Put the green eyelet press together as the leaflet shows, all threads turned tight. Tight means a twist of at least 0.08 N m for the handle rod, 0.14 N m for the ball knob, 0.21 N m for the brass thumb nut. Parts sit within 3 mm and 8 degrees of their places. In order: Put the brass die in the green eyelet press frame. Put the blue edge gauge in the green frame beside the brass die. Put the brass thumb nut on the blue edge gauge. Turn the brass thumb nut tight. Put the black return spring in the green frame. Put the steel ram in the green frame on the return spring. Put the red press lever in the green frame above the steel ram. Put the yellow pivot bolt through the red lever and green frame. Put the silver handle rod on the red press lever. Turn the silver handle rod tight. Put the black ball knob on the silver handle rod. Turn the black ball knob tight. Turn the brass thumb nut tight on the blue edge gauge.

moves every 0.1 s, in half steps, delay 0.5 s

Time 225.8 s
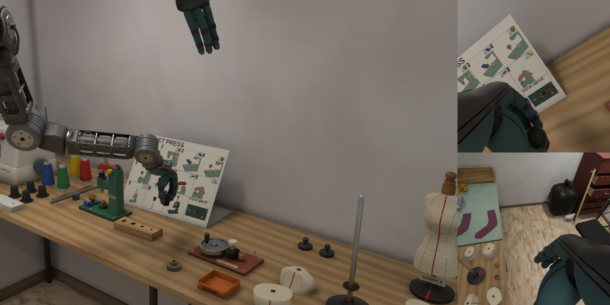C517 R488517525521588542536534413096t515488623i521606624m504606625r487607622e430478446 L451657643494600501462499408025t515476624i524436625m507435625r490458556e355594604

L438430577502456501500e501482530
L424436572502456501500e488484530
L410444564501456498500
L401452552501458498500
L392462543501460498500
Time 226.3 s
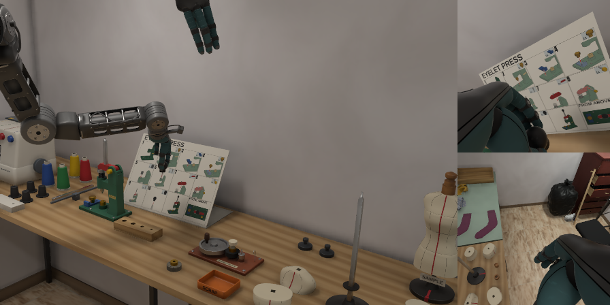C517 R488517525521588542536533413096t515488623i521606624m504606625r487607622e430478446 L444636666493600500501500400025t515476624i524436625m507435625r490458556e361590610

L387468539501460496500
L385470537501462496500
L388472534501466498500e453500502
L394476529501472498500e453498502
L410486526501478498500
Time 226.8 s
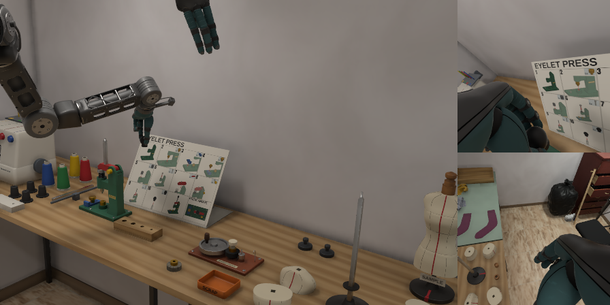C517 R488517525521588542536533413096t515488623i521606624m504606625r487607622e430478446 L424620683495600498540500408025t515476624i524436625m507435625r490458556e358587616

L445510516501486498500
L474526509
L491520501
hold
L502500501
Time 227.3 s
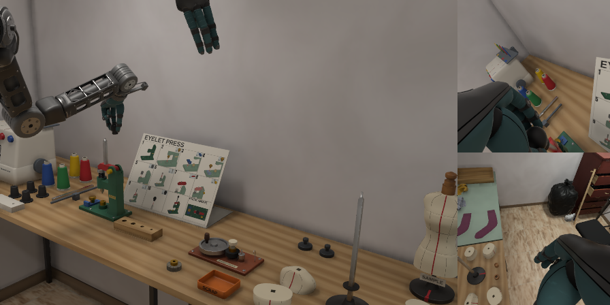C517 R488517525521588542536534413096t515488623i521606624m504606625r487607622e430478446 L395612693499600498567499426025t515476624i524436625m507435625r490458556e346588616

hold
L502500501499500502500
L502502501501500504500
L503506499501500504500
L503510497501500504500
